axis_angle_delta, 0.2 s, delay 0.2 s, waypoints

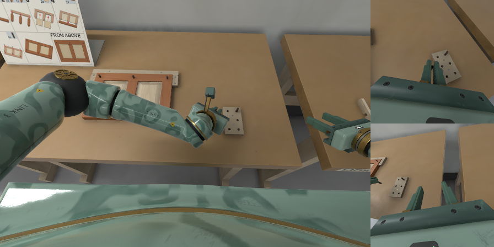R 367 -398 1006, 79 22 -58, 26 -97 -1, 46. L 425 -103 946, 66 -41 -63, -52 -85 0, 7. Base. Camera 97 1 1469, 47 1 -88, 2 -100 0

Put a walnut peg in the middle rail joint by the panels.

right position: -0.1 0.0 0.1; rotation: -0.10 -0.03 0.99 0.6
left position: -0.1 9.6 -0.9; rotation: -0.01 0.00 1.00 8.9; gripper: 0.0
